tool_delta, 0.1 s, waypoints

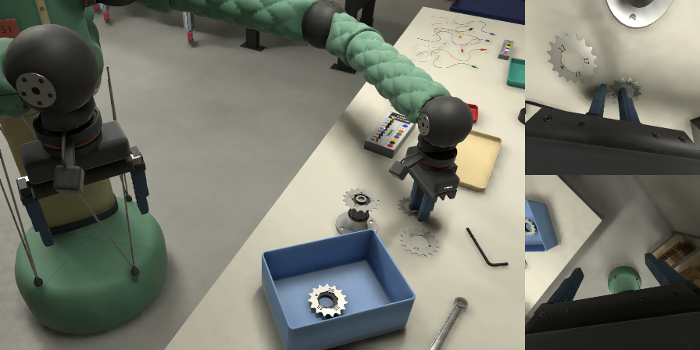R -209 447 451, 0 100 0, -88 0 -48, 110. L 314 678 712, 0 100 0, -27 0 96, 22. Camera 690, 0 64 77, 100 -1 0

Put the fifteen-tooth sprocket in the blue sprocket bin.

R500500500500500500500 L500501488500499499499
